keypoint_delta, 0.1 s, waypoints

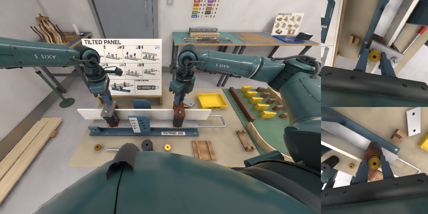R 91 368 367, -1 100 1, 75 0 66, 28. L -249 368 368, 0 100 0, 19 0 -98, 29. Base. Head -15 49. Camera 550, 0 75 66, 100 0 0

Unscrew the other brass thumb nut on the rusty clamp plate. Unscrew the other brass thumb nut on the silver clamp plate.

R500500500502501485499500515 L500501500514499493487499507 B500500500 E502498
